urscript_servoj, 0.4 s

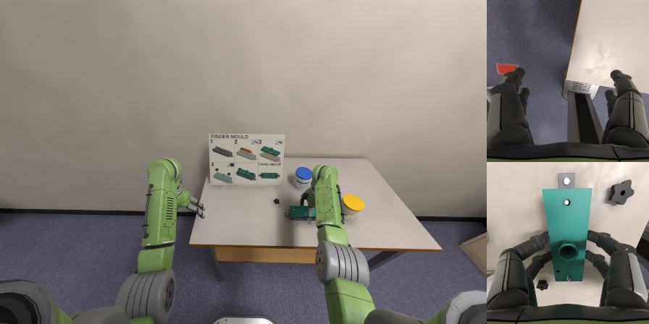R joints 13 1 69 29 138 121 -54, 551 -304 42, 0 0 -100, -100 0 0, 50, tips 18 -32 146, 18 34 146, -18 33 146, -18 -32 146. L joints 8 -24 90 51 112 157 -157, 467 251 138, 0 0 -100, 16 -99 0, 126, tips 18 74 147, 18 -74 147, -18 -74 147, -18 74 147. Torso joints 743. Base. Camera 118 1 747, 74 1 -67, 2 -100 0
servoj([0.2215, 0.0089, 1.2035, 0.5058, 2.4099, 2.1186, -0.9487]) # right
rq_move(155) # right
set_thumb([0.018, -0.032, 0.146]) # right
set_index([0.018, 0.034, 0.146]) # right
set_middle([-0.018, 0.033, 0.146]) # right
set_ring([-0.018, -0.032, 0.146]) # right
servoj([0.1372, -0.4271, 1.5687, 0.8868, 1.9519, 2.7434, -2.7373]) # left
rq_move(0) # left
set_thumb([0.018, 0.074, 0.147]) # left
set_index([0.018, -0.074, 0.147]) # left
set_middle([-0.018, -0.074, 0.147]) # left
set_ring([-0.018, 0.074, 0.147]) # left
set_torso([0.743])
set_base([0.000, 0.000, 0.0000])

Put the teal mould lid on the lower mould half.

servoj([0.2216, 0.0482, 1.1695, 0.4869, 2.4156, 2.1083, -0.9449]) # right
rq_move(185) # right
set_thumb([0.018, -0.009, 0.139]) # right
set_index([0.018, 0.001, 0.136]) # right
set_middle([-0.018, 0.000, 0.135]) # right
set_ring([-0.018, 0.001, 0.134]) # right
servoj([0.1368, -0.4200, 1.5641, 0.8826, 1.9526, 2.7425, -2.7362]) # left
set_base([0.000, 0.000, -0.0003])
